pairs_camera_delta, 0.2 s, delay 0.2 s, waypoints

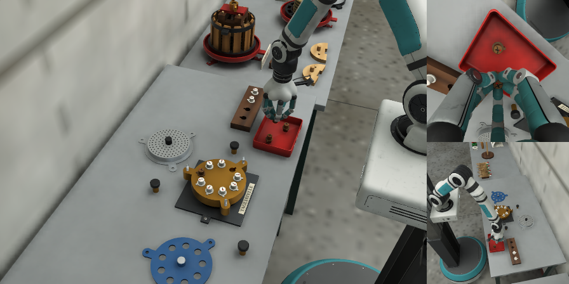R 209 -89 1433, -2 72 69, -63 53 -57, 11, tips 0 -13 146, 13 -4 146, 8 11 146, -8 12 146, -13 -4 145. Base. Camera 1010, 2 -72 -69

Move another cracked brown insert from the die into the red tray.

position x=-1 y=+26 z=+27 rotation rx=+0.3 ry=-0.3 rz=-0.3 grip=-11 thumb thumb_x=+0 thumb_y=+10 thumb_z=-5 index index_x=-12 index_y=+4 index_z=-7 middle middle_x=-7 middle_y=-11 middle_z=-7 ring ring_x=+9 ring_y=-12 ring_z=-8 little little_x=+10 little_y=+4 little_z=-5 | base forward=+0 left=+0 turn_left=+0.0
